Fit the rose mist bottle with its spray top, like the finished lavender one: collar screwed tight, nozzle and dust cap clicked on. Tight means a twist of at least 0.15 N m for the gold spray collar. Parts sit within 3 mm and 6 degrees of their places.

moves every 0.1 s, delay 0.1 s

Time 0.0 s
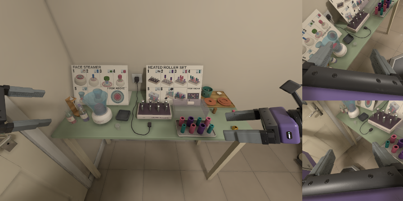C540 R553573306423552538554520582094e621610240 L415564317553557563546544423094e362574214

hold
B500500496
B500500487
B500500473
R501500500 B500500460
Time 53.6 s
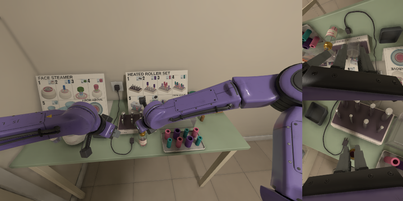C540 R484620340469585542580500560014e576537301 L457613328518590540408500540030e381546257

R500509500
R500511500499500500500
R500512500
R501512500
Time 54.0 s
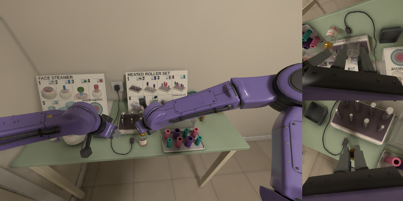C540 R484621340469585543580500559014e575537302 L456613328518590540408500540030e380546257

R500501501500500500500
R500501501
hold
hold
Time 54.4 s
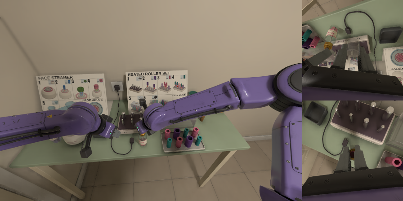C540 R484621340469585543580500559014e575537301 L457613327518590540408500540030e381546257

hold
R500501500499500500500
R500501500499500500526
hold
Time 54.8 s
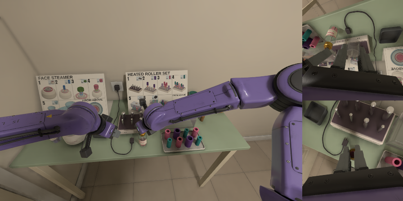C540 R484621340469585542580500559035e575537301 L457613328518590540408500540030e380546257

hold
hold
R500499499
R504490495 L505499502
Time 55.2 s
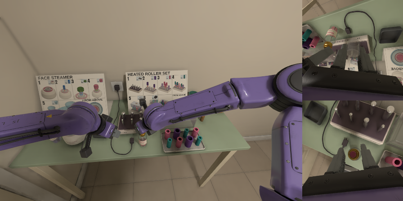C540 R484621340469585542580500559040e575537301 L457613328518590540408500540030e380546257

R508478490 L512498505
R518465485 L527494511
R529458482e539492473 L542490517
R544460487e553502469 L555487522e545485536
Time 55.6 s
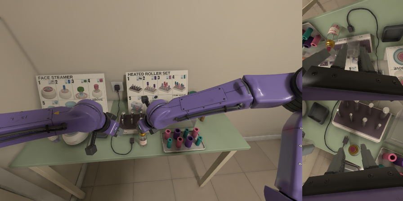C540 R490611336468585542580500559040e583534295 L464611331518590540408500540030e387542262

R556467493499500499500e562515467 L561486525e551488537
R562474498 L557493523e548494533
R561478500 L548503519e542499527
R549482500 L531512512e528503519
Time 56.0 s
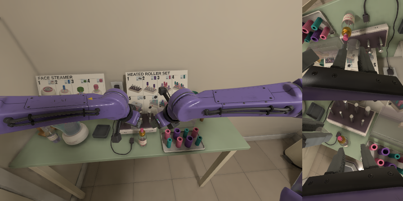C540 R508601334468585542580501560040e603541283 L482609338517590539408500540030e403539274

R535487500 L515516506e515506512
R519493500500500499500 L503514502
R508497500
L499503500
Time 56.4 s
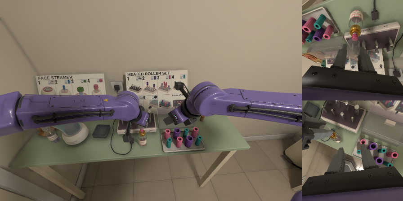C540 R518597334468585542580500560040e612547278 L487613340518590540408500540030e407541277

R501500500
hold
hold
L500501500
